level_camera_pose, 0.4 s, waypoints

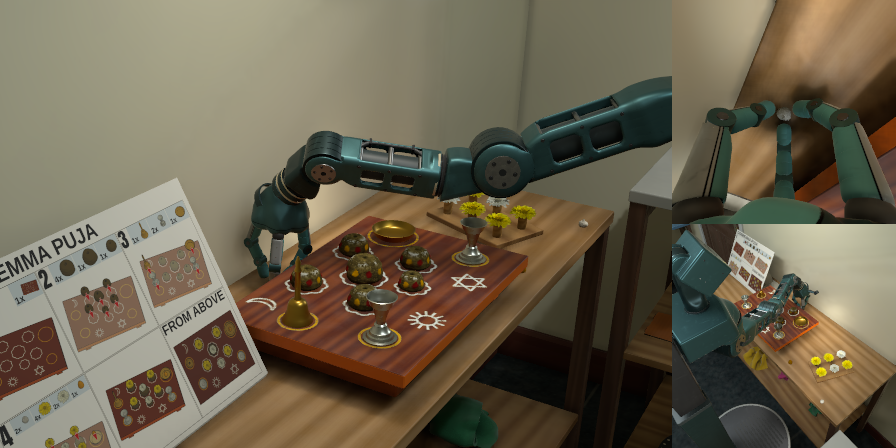R -81 746 1511, -8 100 5, 85 10 -52, 25, tips 0 -21 153, 18 10 153, -18 10 153. Base. Camera 763, 1 40 92, 100 -3 0
R480687628492600505585510448025t500500500i500500500m500500500 B500500500

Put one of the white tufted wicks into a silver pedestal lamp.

R480687628492600505585510449015t500506500i495497500m504497500
